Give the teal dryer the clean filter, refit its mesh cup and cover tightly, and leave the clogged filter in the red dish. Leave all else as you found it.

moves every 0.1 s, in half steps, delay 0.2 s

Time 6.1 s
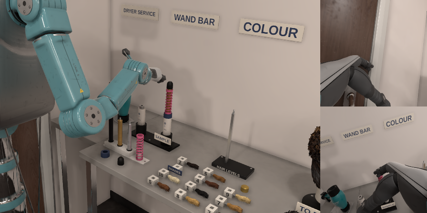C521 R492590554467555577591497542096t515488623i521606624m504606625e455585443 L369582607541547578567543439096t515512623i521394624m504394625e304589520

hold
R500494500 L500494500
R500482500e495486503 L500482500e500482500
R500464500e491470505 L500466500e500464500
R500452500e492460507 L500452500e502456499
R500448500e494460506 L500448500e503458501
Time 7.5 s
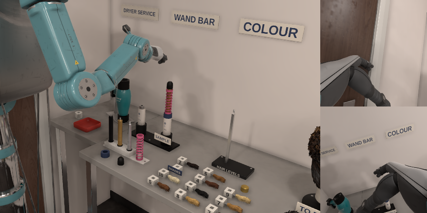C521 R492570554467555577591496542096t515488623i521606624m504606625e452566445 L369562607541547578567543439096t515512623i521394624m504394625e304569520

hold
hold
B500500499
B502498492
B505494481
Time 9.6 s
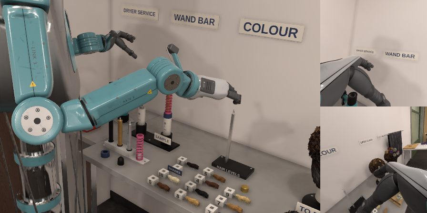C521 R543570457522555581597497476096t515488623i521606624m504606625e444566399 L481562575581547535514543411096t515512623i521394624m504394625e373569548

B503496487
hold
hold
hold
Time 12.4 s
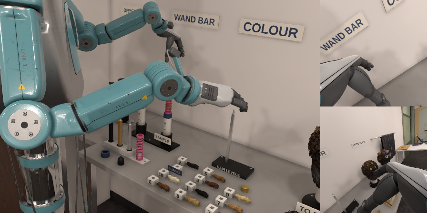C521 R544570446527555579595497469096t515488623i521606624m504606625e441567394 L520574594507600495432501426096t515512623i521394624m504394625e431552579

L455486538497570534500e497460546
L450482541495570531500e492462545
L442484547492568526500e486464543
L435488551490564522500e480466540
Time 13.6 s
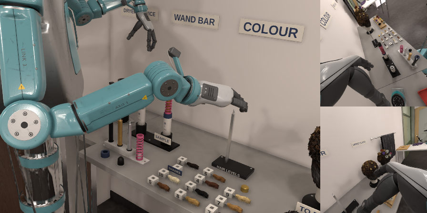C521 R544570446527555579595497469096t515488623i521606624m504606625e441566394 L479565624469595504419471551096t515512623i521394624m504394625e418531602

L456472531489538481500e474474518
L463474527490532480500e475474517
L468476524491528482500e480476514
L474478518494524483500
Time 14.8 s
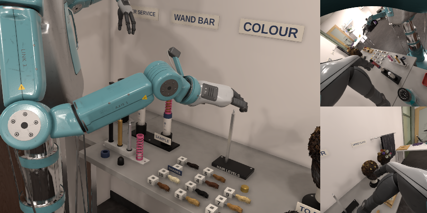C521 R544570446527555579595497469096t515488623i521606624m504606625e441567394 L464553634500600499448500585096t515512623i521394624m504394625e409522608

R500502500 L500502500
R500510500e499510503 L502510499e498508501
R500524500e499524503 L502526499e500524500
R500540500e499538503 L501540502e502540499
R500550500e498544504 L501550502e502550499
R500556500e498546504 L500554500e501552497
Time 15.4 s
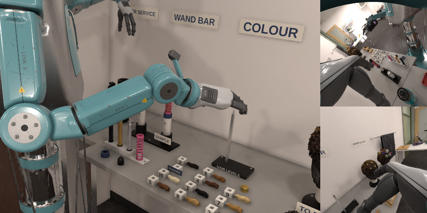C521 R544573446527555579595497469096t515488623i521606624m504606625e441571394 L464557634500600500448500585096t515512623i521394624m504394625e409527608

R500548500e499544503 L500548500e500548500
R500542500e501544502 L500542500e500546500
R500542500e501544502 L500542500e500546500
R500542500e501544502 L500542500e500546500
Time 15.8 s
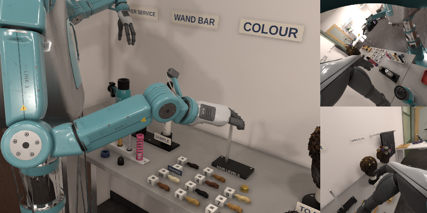C521 R544583446527555579595497469096t515488623i521606624m504606625e440578395 L464567634500600500448500585096t515512623i521394624m504394625e409535608

R500542500e501544502 L500542500e500546500
R500544500e501544502 L500542500e500546500
R500542500e500544500 L500542500e500546500
R500538500e503542501 L500538500e501546502
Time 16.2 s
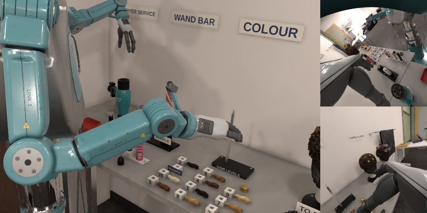C521 R544594446527555579595497469096t515488623i521606624m504606625e440590395 L464577634500600500448500585096t515512623i521394624m504394625e409547608

R500530500e504542500 L500530500e501542502
R500516500e504530500 L500518500e501528502
Re503512501
L500498500502500499500
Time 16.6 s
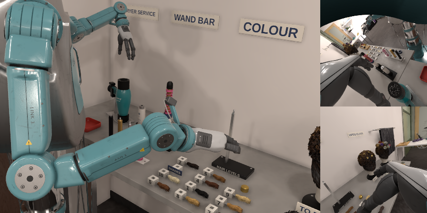C521 R544601447527555579595497469096t515488623i521606624m504606625e441599395 L464584634500600500448500585096t515512623i521394624m504394625e409556609

hold
hold
L500504500
L500506500t500498501i500502501m500503500
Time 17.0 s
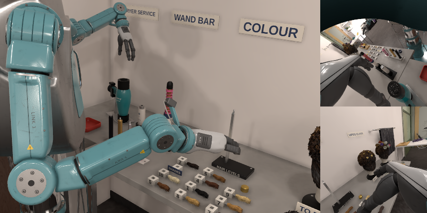C521 R544601446527555579595497469096t515488623i521606624m504606625e441598395 L464584634500600500448500585096t515512623i521394624m504394625e409556609

L498520501t500492501i500508501m500508500e493500500
L497540502t500489501i500511501m500512500e485500502
L496568500t500487500i500513500m500512500e478502502
L497590499498500501500t500496501i500501500m500501500e481504500
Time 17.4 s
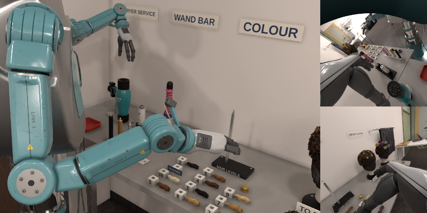C521 R544601446527555579595497469096t515488623i521606624m504606625e441598395 L464586634500600500448500585096t515509624i521398625m504397625e408556608

L498598501t500483501i500510501m500505500e494514494
L498596501t500497500i500503500
L500582500t500490500i500507500
L500564500t500505499i500497499
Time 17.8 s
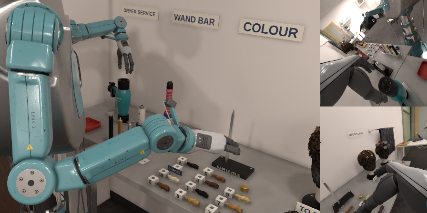C521 R544601447527555579595497469096t515488623i521606624m504606625e441599395 L464603635499600499448500585074t515496625i521408626m504406625e405557608

L500544500t500496500i500503500m500503500
L502528499t500505499i500498500m500501500
L500512500i500499500
L500504500
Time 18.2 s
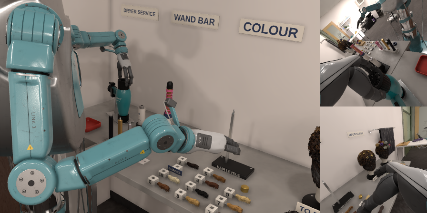C521 R544601447527555579595497469096t515488623i521606624m504606625e441599395 L464618634500600499448500585064t515491625i521413626m504412625e409562606

hold
hold
L502500499500496500500t500496500i500502500m500503500
L500500500500492500500t500490500i500507500m500508500
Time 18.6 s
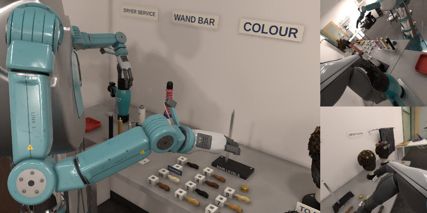C521 R544601447527555579595497469096t515488623i521606624m504606625e441599395 L463619635500600500448500585069t515495624i521411626m504412625e409562605

L500500500502492499500t500487500i500511500m500512500
L500500500500490500500t500489500i500511500m500511500
L500500500500490500500t500495500i500502500m500500499
L500500500500488500500t502479497i499509499m500503499
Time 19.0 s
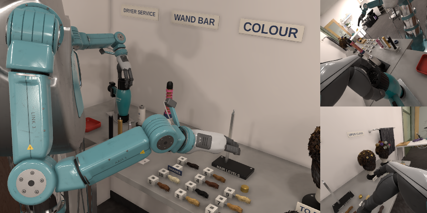C521 R544601447527555579595497469096t515488623i521606624m504606625e441599395 L464619634500600500443500582054t515489624i521419626m504420626e406563605

L500500500500474500500t504465492i499518497m500508498
L500500500500454500500t505463490i499522495m500511497
L498500501500428500500t507461489i499526494m500516496
L498500501500406500500t509462489
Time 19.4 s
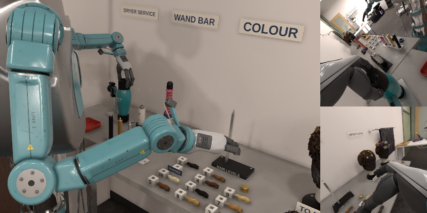C521 R544601447527555579595497469096t515488623i521606624m504606625e441599395 L464619635500600500428500569052t511485624i522419626m504419625e400564605

L498500501500394500500
L499500498500392500500t509462489e421528458
L501500497499392498500e456566438
L500500500501390497500e482578431
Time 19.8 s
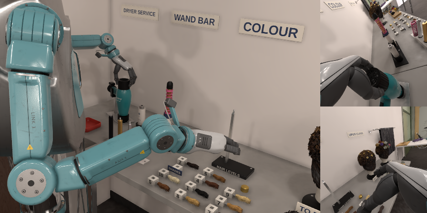C521 R544601447527555579595497469096t515488623i521606624m504606625e441599395 L463619635499600500401499514051t515486624i522419625m503420625e385565601

L500500500500388500500t504462489i498525495m501513497
L503500501500386500500e533566445
L503500501500386500500t503463489i499524495
L503500501501386502500
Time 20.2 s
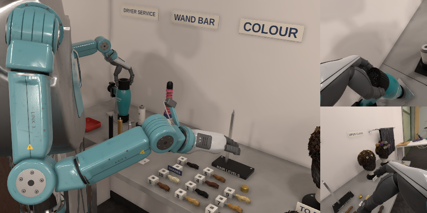C521 R544601446527555579595497469096t515488623i521606624m504606625e441598395 L463619634500600499421499439051t516486624i521419625m503421625e379579589

L502500499501384502500
L502500499501384502500
L503500501501384502500t502464490
L503500501501386502500
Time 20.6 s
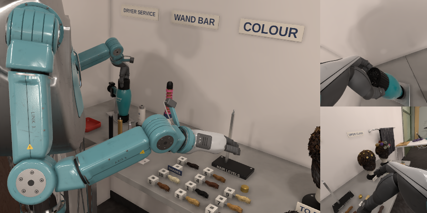C521 R544601446527555579595497469096t515488623i521606624m504606625e441598395 L463619635501600500502500400051t516486624i522419625m504421625e401592578

L502500499501388502500
L501498502501390502500e640478465
L501498502499392503500e656460453
L501502497498390501500i498522496m501512498e649432469
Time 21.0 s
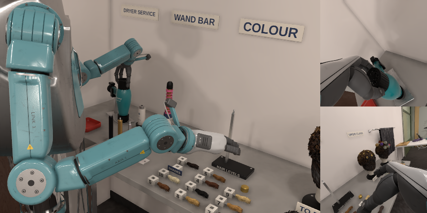C521 R544601446527555579595497469096t515488623i521606624m504606625e441598395 L463619635501600501568500427051t515486624i522420625m504421625e420592575

L501502497499390503500t504464491e623406503
L499500498499388503500e593388538
L502500499499410503500
L503500498501452502500e520450533
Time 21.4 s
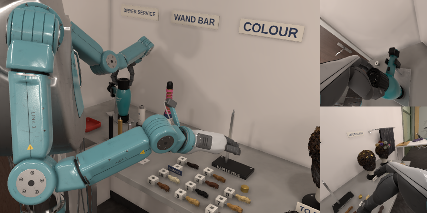C521 R544601446527555579595497469096t515488623i521606624m504606625e441598395 L463619635501600500600499509052t515486624i521420625m504420625e454572573

hold
hold
hold
L501500502500506500500t502471494i499519497m501510498
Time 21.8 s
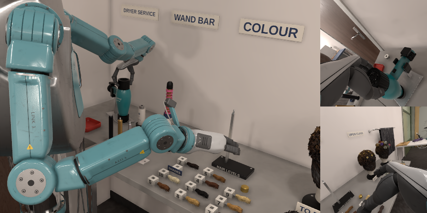C521 R544601446527555579595497469096t515488623i521606624m504606625e441598395 L464619634500600500595500530052t515486624i521419625m504420625e456566577

L501500502500512500500t501489499i500507500m500504500
L500500500500518500500t500501500i500499500m500499500
L500500500500530500500t500501500i500499500m500499500
L500500500500562500500t499501500i500498500m500498500
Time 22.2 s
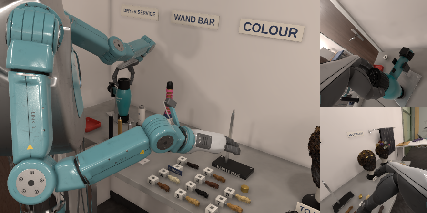C521 R544601446527555579595497469096t515488623i521606624m504606625e441598395 L464618635500600500597500523054t516488624i521418626m503420626e456568575

L500502500500594500500t499501500i500498500m500498500
L499500498500610500500t499505500i500495500m500495500
L499500498500614500500t500509500i500491500m501491500
L500500500500616500500t500507500i500494500m501494500
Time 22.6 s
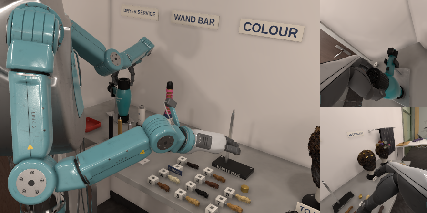C521 R544601446527555579595497469096t515488623i521606624m504606625e441598395 L464619635500600500593500464060t515490624i521415626m503416626e452581562

L498500501500614500500t500503500i500498500m501498500e420564459
L498498504502612499500i500502500e383562500
L498498504502614499500t500499500e344552547
L498500501500616500500e334528569
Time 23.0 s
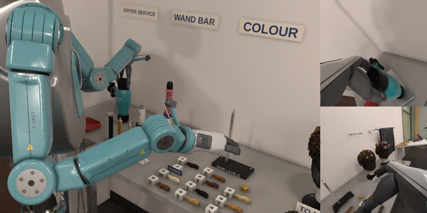C521 R544601446527555579595497469096t515488623i521606624m504606625e441598395 L464619635500600500536500407072t515496625i521409626m504411626e434596554

L499502498497614499500
L500500500497614499500e391488559
L498498501499614498500
L498498504499612498500
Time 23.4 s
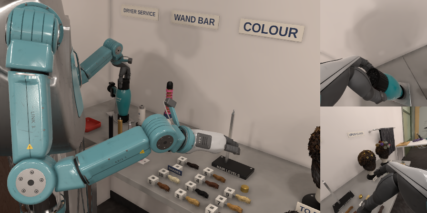C521 R544601447527555579595497470096t515488623i521606624m504606625e441598395 L464619634499600500463500407070t515496624i521411626m504411626e410599563

L498498504497612499500
L499498505497612499500e474446581
L499498505497614499500
L500496504499614498500
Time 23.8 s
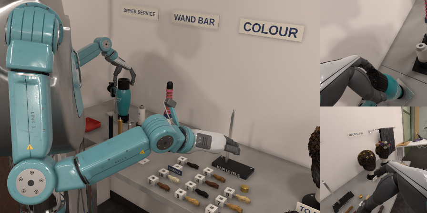C521 R544601447527555579595497469096t515488623i521606624m504606625e441598395 L464619634499600500403499474070t515496624i521411626m504411626e392589581

L499496505499614498500e549434573
L499498503499614498500
L501498502499614498500
L501498502500612500500
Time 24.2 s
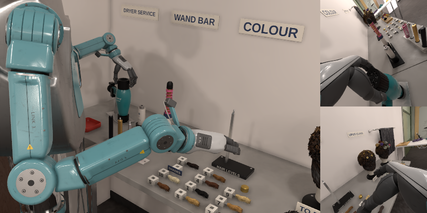C521 R544601447527555579595497469096t515488623i521606624m504606625e441598395 L464619634500600500416500555070t515496624i521411626m504411626e401576597

L499496503500606500500
L498496501500568500500
hold
hold
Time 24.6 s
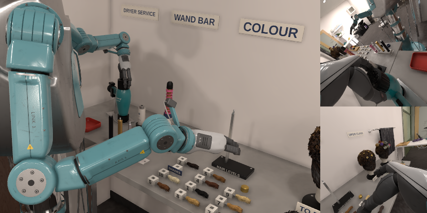C521 R544601447527555579595497469096t515488623i521606624m504606625e441598395 L464618635500600500471500596070t515496624i521411626m504411626e420562604

hold
L503502501500500500500
hold
L500500500
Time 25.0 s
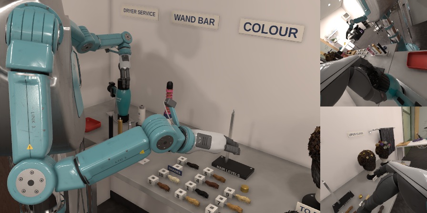C521 R544601447527555579595497469096t515488623i521606624m504606625e441598395 L464618635500600500473500596070t515496624i521411626m504411626e421562604

L497500499500498500500t500495500i500504500m500505500
L498500501500492500500t500489500i500510500m500511500
L500500500500486500500t500489500i500511500m500512500
L500500500500478500500t500489500i500511500m500506500
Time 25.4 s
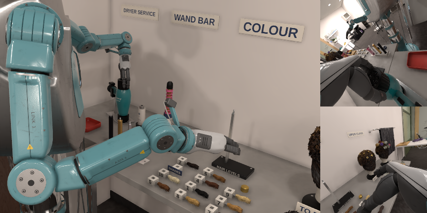C521 R544601447527555579595497469096t515488623i521606624m504606625e441598395 L464619635500600500471500596061t515491625i521415626m505416626e420563604

L500500500500454500500t501495500i500503500m500502499
L500502500501420502500t502480497i499511498m500506498
L500500500500396500500t503466492i499520496m500511497e400566465
L498500501500386500500t504462490i499523495m500512497
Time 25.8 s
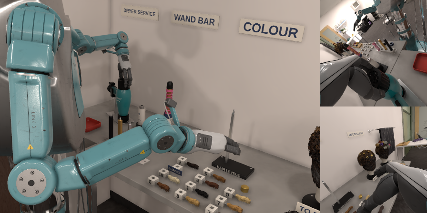C521 R544601447527555579595497469096t515488623i521606624m504606625e441598395 L464619635499600500448500585054t515489625i522419626m505420626e414566603

L497500499500384500500t504461489i499526494m500515496
L499500498500386500500e440562431
L499500498499386498500
L502500499500386500500e488558426
